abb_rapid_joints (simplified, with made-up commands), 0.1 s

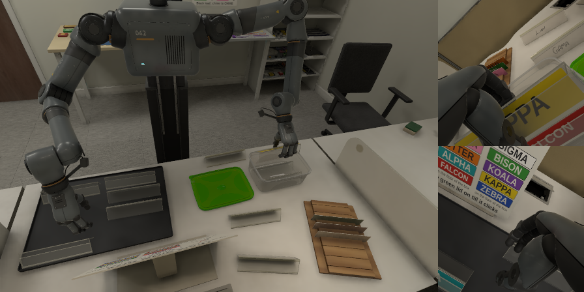R joints 16 42 -22 96 45 -69 23, 569 -273 108, -26 15 -95, 96 11 -25, 42, tips 17 18 124, 26 76 124, 6 77 124, -13 41 66. L joints 27 112 -89 112 -52 -16 156, 386 463 130, 7 2 -100, -99 -13 -7, 45, tips 16 8 123, 24 -54 121, 6 -54 120, -13 -53 117. Torso joints 729. Base. Camera 1032 29 814, -71 18 -68, 18 98 7
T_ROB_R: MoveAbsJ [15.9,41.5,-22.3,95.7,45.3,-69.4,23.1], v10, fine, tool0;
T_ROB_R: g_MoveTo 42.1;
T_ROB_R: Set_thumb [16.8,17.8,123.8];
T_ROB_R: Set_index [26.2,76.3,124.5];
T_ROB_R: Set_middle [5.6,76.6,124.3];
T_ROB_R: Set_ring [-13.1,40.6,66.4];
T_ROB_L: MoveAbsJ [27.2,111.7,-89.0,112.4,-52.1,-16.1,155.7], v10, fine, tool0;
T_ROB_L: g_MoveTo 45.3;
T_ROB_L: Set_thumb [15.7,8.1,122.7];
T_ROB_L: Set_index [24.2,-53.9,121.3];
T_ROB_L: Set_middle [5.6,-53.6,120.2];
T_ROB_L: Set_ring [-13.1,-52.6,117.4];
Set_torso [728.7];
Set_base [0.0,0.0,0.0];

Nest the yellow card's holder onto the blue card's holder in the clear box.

T_ROB_R: MoveAbsJ [7.5,41.1,-22.7,106.5,37.9,-68.9,31.0], v500, fine, tool0;
T_ROB_R: g_MoveTo 42.6;
T_ROB_R: Set_thumb [16.9,17.5,123.8];
T_ROB_R: Set_index [26.0,76.5,124.4];
T_ROB_R: Set_middle [5.6,76.8,124.3];
T_ROB_R: Set_ring [-13.2,40.6,66.5];
T_ROB_L: MoveAbsJ [26.8,108.4,-88.4,108.5,-61.8,-21.5,165.0], v200, fine, tool0;
T_ROB_L: g_MoveTo 30.1;
T_ROB_L: Set_thumb [15.1,-3.2,124.7];
T_ROB_L: Set_index [24.3,-50.3,119.8];
T_ROB_L: Set_middle [5.6,-49.7,118.1];
T_ROB_L: Set_ring [-13.3,-50.0,116.3];
